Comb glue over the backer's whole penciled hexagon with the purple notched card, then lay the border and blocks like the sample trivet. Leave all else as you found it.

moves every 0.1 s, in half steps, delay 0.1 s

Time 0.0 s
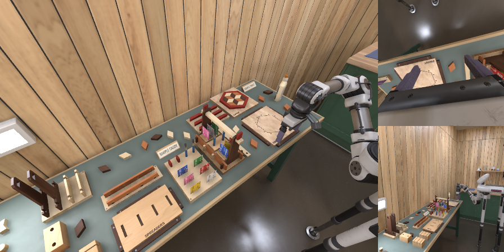C546 R602661384500600500417501444110e680625424

hold
R500496500
R500488500e500488500
R500476500e500474500
R500462500e500460500
R500452500e500456500
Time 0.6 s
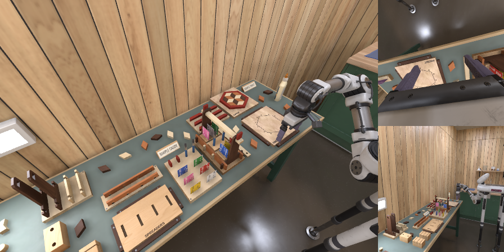C546 R602658384500600500417501444110e680621423

R500442500e498452498
R500450500e498454500
R500454500e500454500
R500456500e500454500
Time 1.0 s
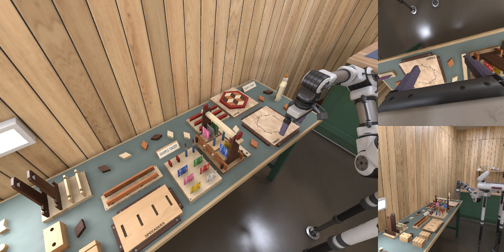C546 R602646384500600500417500444110e680612423

R500454500e500454500
R500454500e500454500
R500454500e500454500
R500454500e500454500
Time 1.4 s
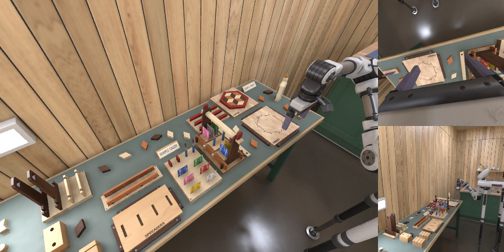C546 R602638384500600500417501444110e680602423

R500456500e500454500
R500458500e500456500
R500456500e500456500
R500456500e500456500
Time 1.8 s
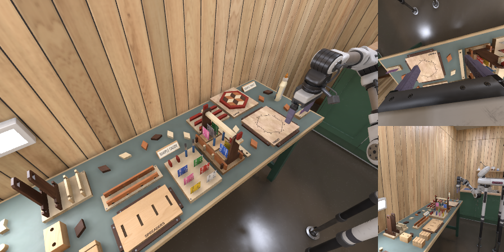C546 R602628384500600500417501444110e680593423

R500456500e500456500
R500458500e500458500
R500462500e500460500
R500470500e502462502
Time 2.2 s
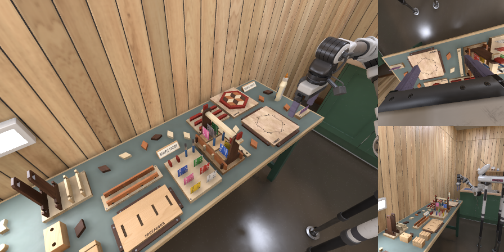C546 R602620384500600500417501444110e680585423

R500484500e502474502
hold
R500500500
hold
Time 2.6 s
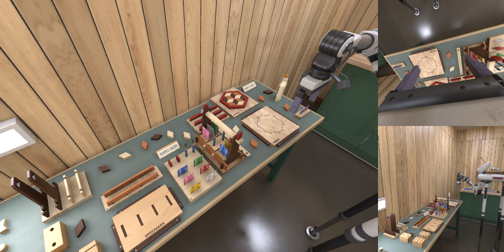C546 R602618384500600500417501444110e680582424

hold
hold
hold
B501503500
B503509501
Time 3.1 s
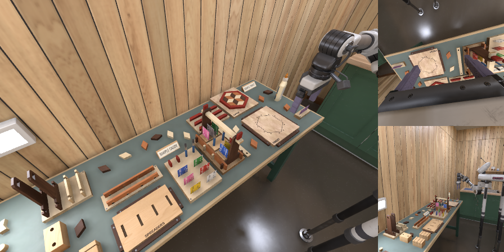C546 R602617384500600500417500444110e680582423

B505516501
B508523502
B510529502
B511534502
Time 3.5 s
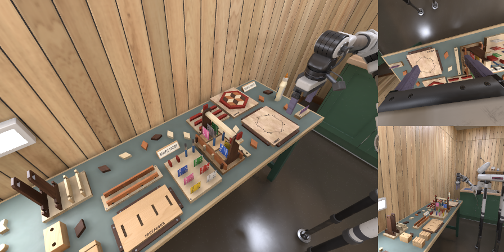C546 R595617382500600500418500443110e671582421

B512538502
B514542502
B515544503
B515545503
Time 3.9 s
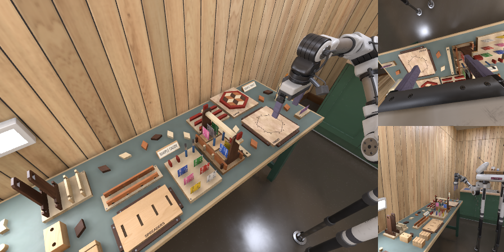C546 R576617376500600500418500443110e654582416

B514544503
B514543503
B513541503
B513538502
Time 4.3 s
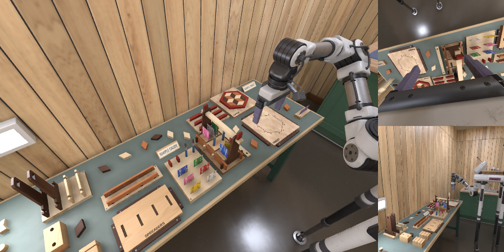C546 R558617370500600500418501442110e635582411

B511533502
B509528502
B507522502
B505516501
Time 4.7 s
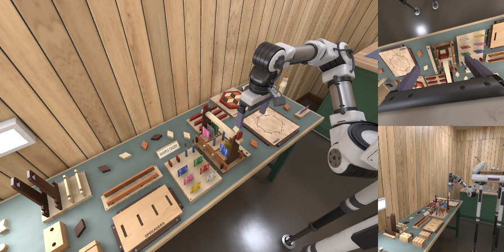C546 R546617366500600500419501442110e622582407

B503508500
hold
hold
hold
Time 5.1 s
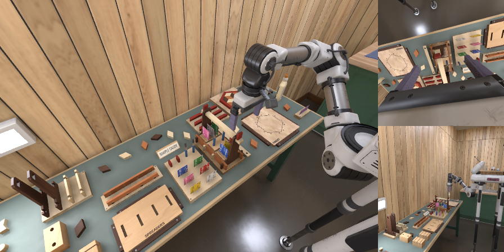C546 R544617365500600500419501442110e620582407

hold
hold
hold
hold
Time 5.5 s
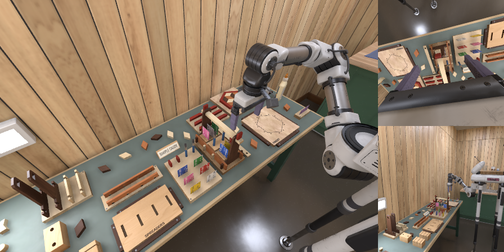C546 R544617365500600500419500442110e620582407

hold
R499502506500504500500
R495502515502512502500
R493504525503522505500e507506504
R490506537505532505500e511510504
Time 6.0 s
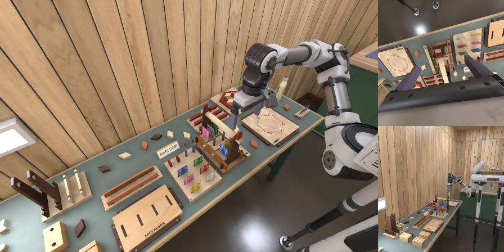C546 R543618367500600501416500446110e621582407

R490508549505540507500e515514507
R489510561504550509500e520512504
R489510571506558509500e523514507
R491514584508566512500e525518505
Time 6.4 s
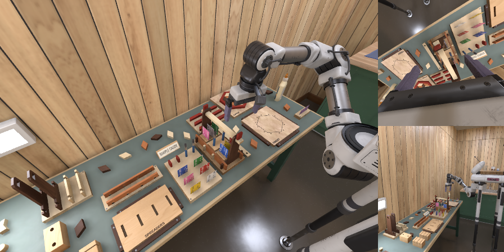C546 R541619377495600505404497473110e625585408

R495516595507574514500e529520506
R500518606509580516500e534522505
R508518616509586516500e536522505
R515522624510592519500e538524504
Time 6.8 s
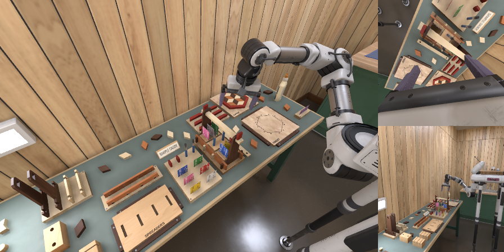C546 R540623399490598515406486531110e631589409

R524524630512596521500e542526503
R535526636514600523500e545528501
R548524641515604526500e547530500
R560526641517606528500e547530498
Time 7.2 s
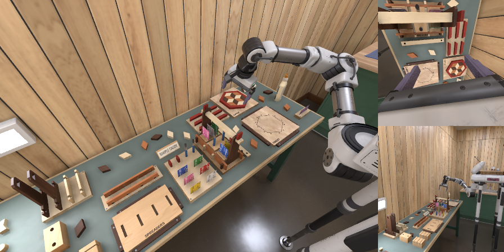C546 R546628426490595530450469581110e640594410

R573528640518606530500e550532496
R584530638520606531500e550532494
R595532634522604533500e549532492
R604532626524602534500e549532490
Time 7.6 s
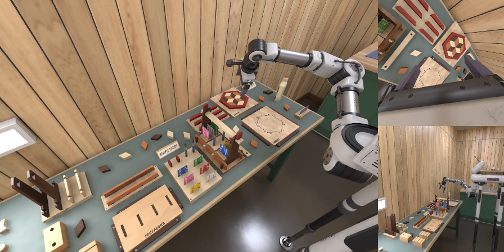C546 R559633450497590544514457589110e649601409

R614528618526598532500e550532488
R620528609528594532500
R623528597532590531500
R625528587533584529500
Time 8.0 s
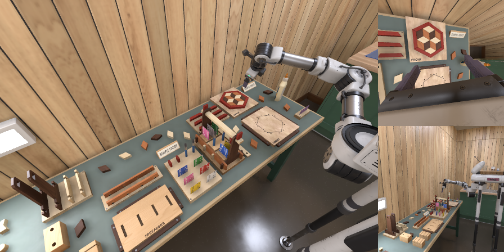C546 R581639474511582556574455550110e659607406

R623526575535578530500
R621524564535572528500
R616522553534566525500e534522483
R609520545532560521500e530516482
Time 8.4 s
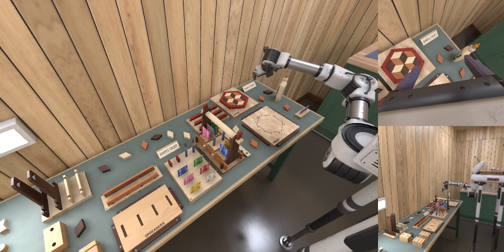C546 R608644490530571564595470489110e666614403

R601518537533554519500e528518483
R592518527529546518500e526522485
R581514523527538516500e524516485
R570512517524532513500
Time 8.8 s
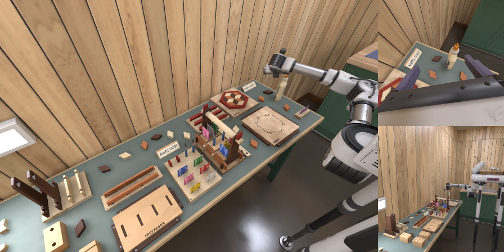C546 R625647496541564565589486457110e671617399

R555508511520526510500
R543506507515520507500
R529506506509514504500
R518502504506508501500e502500498
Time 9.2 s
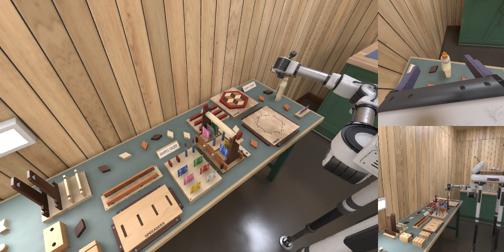C546 R636649498548558565581498441110e674620398

Re500494500
hold
hold
R500500500
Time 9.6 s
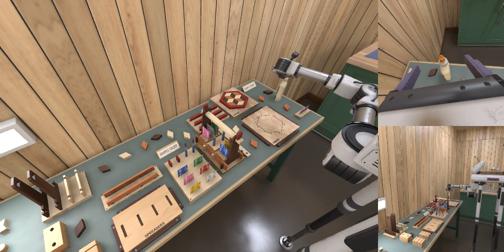C546 R637649498550557565580500440110e674619398

hold
R502502502500500500460
R505506507500502500460
R512514513500502500460
R518520520500504500460
R521524525500504500463
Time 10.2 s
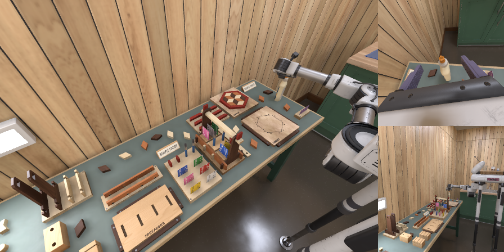C546 R639651500550557565579500439080e673621398

R521524527500506500500
R518520522
R515516517
R510510510500502500500
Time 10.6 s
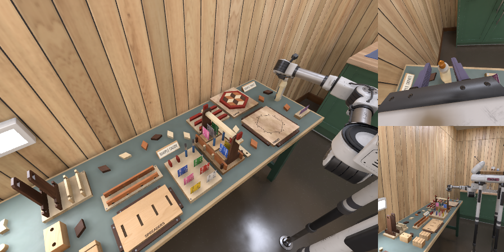C546 R643655505552557563577500436050e672623400

R505504505
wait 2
R500500500500500500460
R500500500500500500460
R500500500500500500460
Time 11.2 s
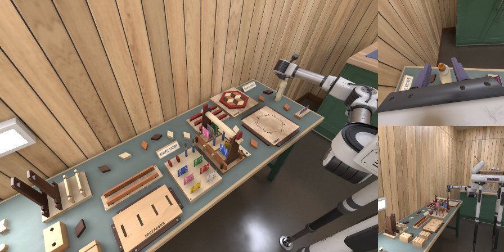C546 R644656506553557562576500436050e671623400

hold
hold
R500500500500500500465
hold
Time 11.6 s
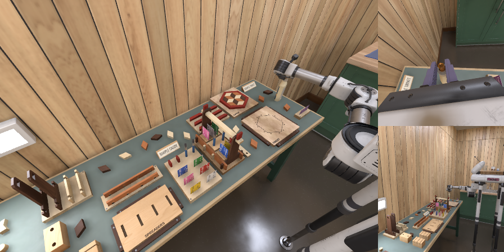C546 R644656506553557562576500436014e671623400

hold
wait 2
R500408500
R500334500
R498356500
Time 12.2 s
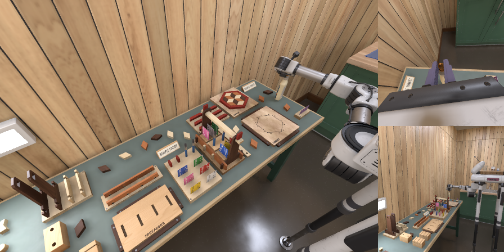C546 R644641506553558562576500436014e671615400

R496466497
R500552502
R502582502
R502584498
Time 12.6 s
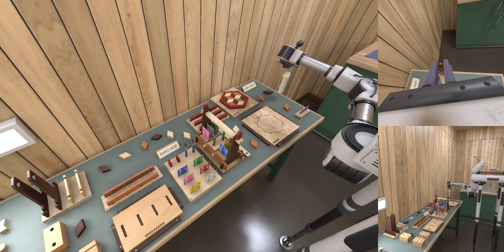C546 R644643506553557562576500435014e671617400

R500572498
R498552500
R500532500
R500516498
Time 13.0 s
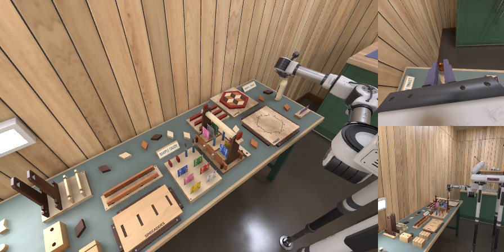C546 R644654506553558562576500436014e671622400

R500508498
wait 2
R500502500500500500540
R500502500500500500540
R500502502500500500540
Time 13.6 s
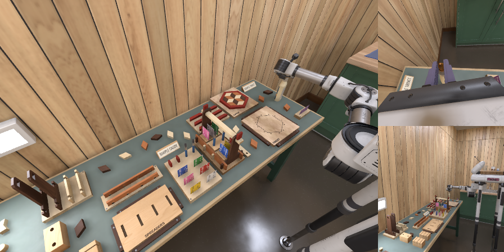C546 R644655506553557562576500436014e671623400

R500502502500500500540
R500500500500500500537
hold
hold
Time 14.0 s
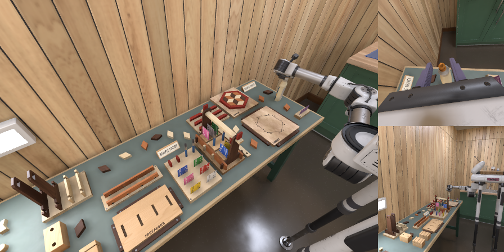C546 R644655506553557562576500436054e671623400

hold
R500506502
R500518500
R498538500
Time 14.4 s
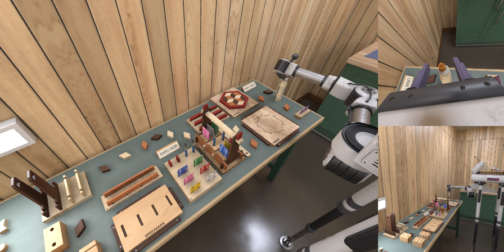C546 R644656506553557562576500435058e671624400

R498558498
R498578500
R500592500
R502596502
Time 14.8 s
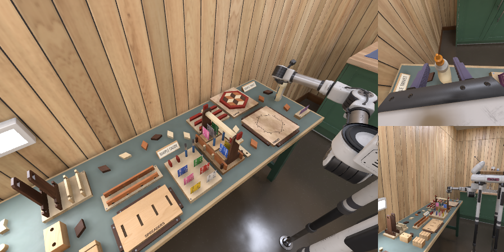C546 R643668506553558562576500435058e671631400

R503588505e491532504
R505568505502500500497e496516501
R505546505e495506503
R504528503e495508503
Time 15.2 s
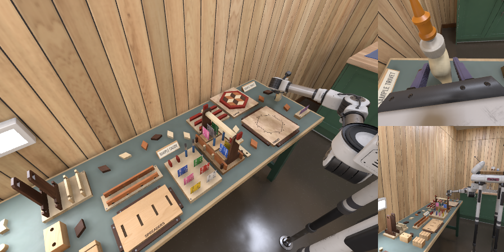C546 R644685507553557563576500435058e670636401

R502512502e498508500
R500504500498500500497e500504498
hold
R500500500500500500497
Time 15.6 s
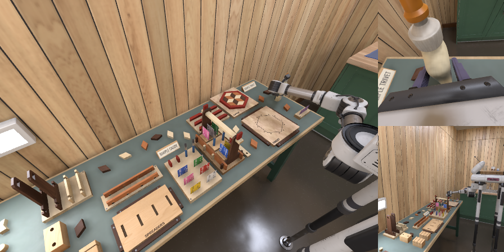C546 R644687507553558562576500435052e669637401

hold
R500500500500500500497
hold
R500500500500500500497
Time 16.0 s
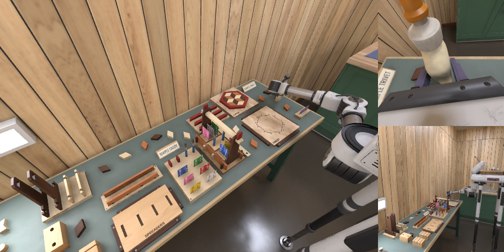C546 R644687507553557563576500435046e669637401

hold
R500498500500500500497
R500500500
R500500500500500500497
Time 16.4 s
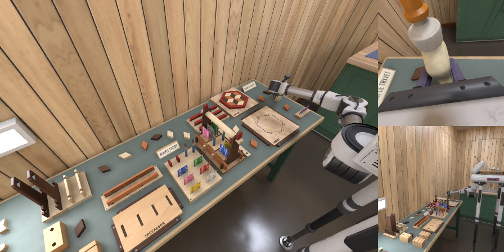C546 R644687507553557563576500435040e669636401

hold
R500500500500500500497
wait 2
R500500500500500500496
R500492500500500500508
R500478500
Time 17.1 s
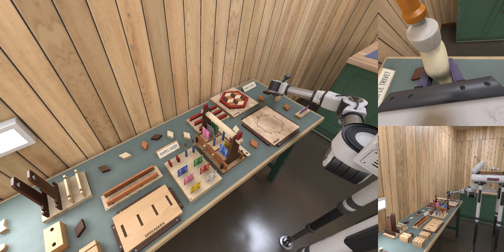C546 R644687507553557563576500435037e669636401

R498454498
R494432489
R485424472497494495500
R477432452489486483500
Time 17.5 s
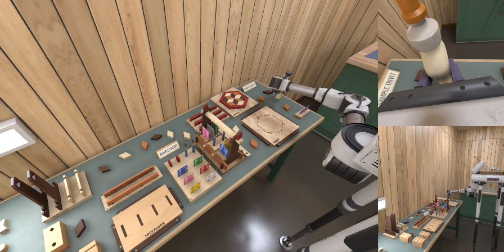C546 R644677506553557563577500436037e672631400

R471450435476474468500
R469466424463460451500
R474480417453450439500
R481488414451446433500
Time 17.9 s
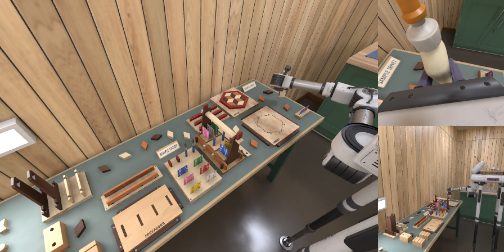C546 R638668492553556564584470456037e675618396

R489494416449448432500e504412478
R494500419449448432500e498416479
R500504422449450432500e490418481
R501506427449450432500e493438482
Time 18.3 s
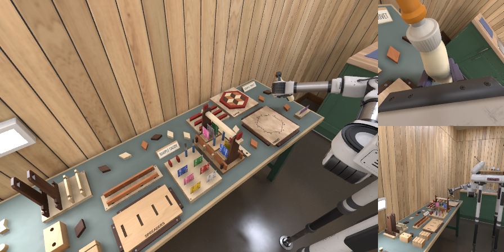C546 R636668474555551566562422509037e675602392

R501506435447452430500e497460487
R501510445447452430500e500484492
R498510459447454430500e494488499
R497512473447456432500e489490506
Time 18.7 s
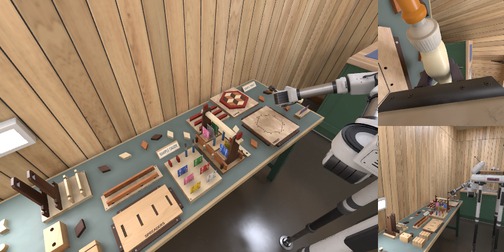C546 R637669463556548567518414547037e675596390

R490512490449456432500e487500514
R485514503451458433500e475500523
R479514514452460435500e470508528
R475514523453464439500e461504533
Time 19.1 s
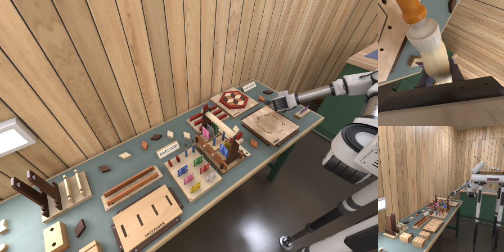C546 R635672462558544569463439570037e670596394

R468518528455466442500e449498536
R463520531458468444500e449506538
R466522528465474454500e462522533
R475522521474482468500e477524524
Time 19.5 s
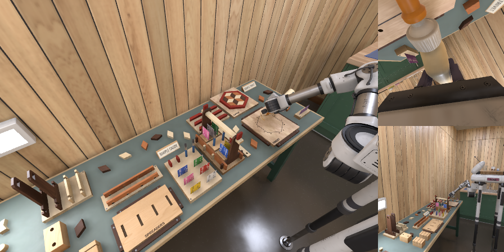C546 R628676468559541570428487569037e661598402

R485516513485490483500e480512516
R493508505
hold
hold
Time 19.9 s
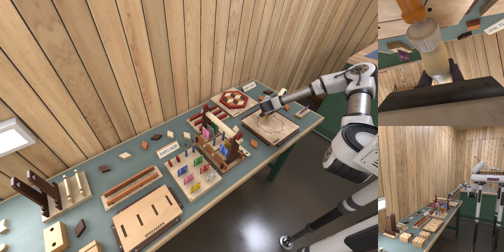C546 R626679470559541570425497566037e659600404

R500498500500498500500
hold
hold
R500500498500500500504
